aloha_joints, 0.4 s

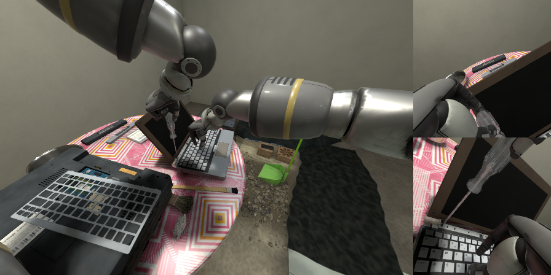R joints 149 1 -102 80 91 -43 12, 732 209 74, 0 0 -100, 36 93 0, 6, tips 13 26 105, 13 53 105, 5 36 63, -8 34 56, -18 33 50. L joints 21 148 33 121 99 -89 166, 679 267 195, 27 7 -96, 17 -98 -2, 6, tips 14 -27 104, 13 -53 105, 6 -38 53, -9 -36 47, -18 -35 42. Torso joints 8. Camera 411 35 389, 72 32 -61, 40 -91 0
[0.364, 2.577, 0.584, 2.109, 1.732, -1.549, 2.906, 0.08, 0.014, -0.027, 0.104, 0.013, -0.053, 0.105, 0.006, -0.038, 0.053, -0.009, -0.036, 0.047, -0.018, -0.035, 0.042, 2.601, 0.025, -1.783, 1.397, 1.587, -0.750, 0.215, 0.07, 0.013, 0.026, 0.105, 0.013, 0.053, 0.105, 0.005, 0.036, 0.063, -0.008, 0.034, 0.056, -0.018, 0.033, 0.050, 0.008]

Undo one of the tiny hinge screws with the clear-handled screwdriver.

[0.300, 2.578, 0.626, 2.044, 1.796, -1.631, 3.005, 0.00, 0.019, -0.042, 0.099, 0.016, -0.038, 0.099, 0.006, -0.038, 0.053, -0.009, -0.036, 0.047, -0.018, -0.035, 0.042, 2.600, 0.024, -1.783, 1.394, 1.589, -0.751, 0.212, 0.07, 0.013, 0.026, 0.104, 0.013, 0.053, 0.105, 0.006, 0.036, 0.063, -0.008, 0.034, 0.055, -0.018, 0.033, 0.050, 0.007]
